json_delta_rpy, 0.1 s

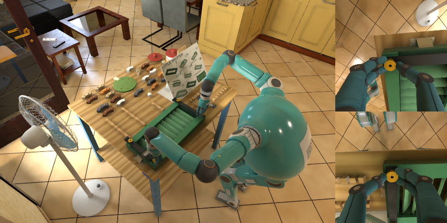R 396 66 80, 1 1 -100, 8 100 1, 16, tips 0 -17 145, 12 16 146, -12 17 146. L 444 515 79, -1 0 -100, 97 -23 -1, 17, tips 0 17 145, 12 -17 146, -12 -16 146. Base. Camera 45 954 1122, 39 -55 -74, -82 -58 0

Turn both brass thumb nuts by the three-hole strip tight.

{"right": {"position": {"x": -0.4, "y": 0.0, "z": 0.0}, "rotation": {"roll": 0.1, "pitch": 0.1, "yaw": -11.8}, "grip": 0.01}, "left": {"rotation": {"roll": 0.0, "pitch": 0.1, "yaw": -11.8}, "grip": 0.01}}
